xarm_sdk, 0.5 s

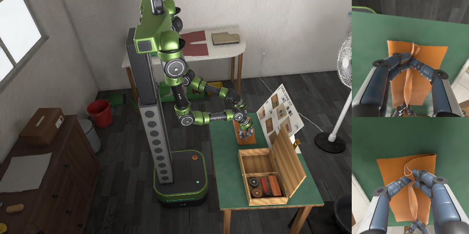R 511 -161 812, 0 0 -100, -100 4 0, 0, tips 0 -6 143, 12 7 145, -12 7 145. L 517 36 812, 0 0 -100, 100 -4 0, 0, tips 0 6 142, 12 -8 145, -12 -7 145. Base. Camera 128 -1340 2151, -5 74 -67, 99 -4 -11
right.set_servo_cartesian([510.9, -161.1, 811.9, -179.9, -0.1, -92.4])
right.set_gripper_position(0)
right.move_thumb(0.0, -6.1, 143.4)
right.move_index(11.5, 7.2, 145.5)
right.move_middle(-11.5, 6.9, 145.5)
left.set_servo_cartesian([516.8, 35.8, 812.0, 179.9, 0.0, 87.5])
left.set_gripper_position(0)
left.move_thumb(0.0, 5.8, 142.4)
left.move_index(11.5, -7.6, 145.3)
left.move_middle(-11.5, -6.8, 144.9)
base.move(0.0, 0.0, 0.0)

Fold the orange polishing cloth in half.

right.set_servo_cartesian([524.0, -162.3, 800.0, -175.1, 0.0, -92.4])
right.set_gripper_position(180)
right.move_thumb(0.0, -22.5, 145.3)
right.move_index(11.5, 21.1, 146.5)
right.move_middle(-11.5, 21.7, 146.5)
left.set_servo_cartesian([529.9, 34.9, 800.3, 175.3, -0.1, 87.5])
left.set_gripper_position(180)
left.move_thumb(0.0, 22.8, 145.3)
left.move_index(11.5, -20.8, 146.1)
left.move_middle(-11.5, -21.4, 146.7)
base.move(0.0, 0.2, 0.0)
